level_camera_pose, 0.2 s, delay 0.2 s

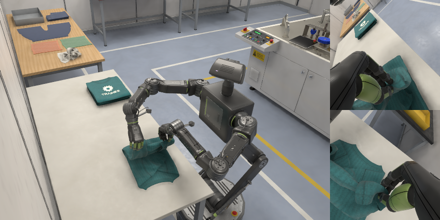R -126 1101 1188, -7 99 11, 39 12 -91, 1, tips 16 41 123, 22 57 126, 5 56 125, -12 51 121, -28 53 109. L 40 1105 1263, -5 99 10, 39 11 -91, 1, tips 15 -33 125, 22 -48 125, 3 -49 125, -13 -47 121, -28 -49 110. Base. Camera 1274, 1 58 81, 100 -2 0
R468775547493599511539512409001t500500500i500500500m500500500r500500500l500500500 L510776566495599510539511409001t500500500i500500500m500500500r500500500l500500500 B500500500

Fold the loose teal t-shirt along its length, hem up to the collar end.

R468776546493599511539513409000t501517493i499487495m500495498 L510777565494599511539512409000t502480493i498510496m501505497
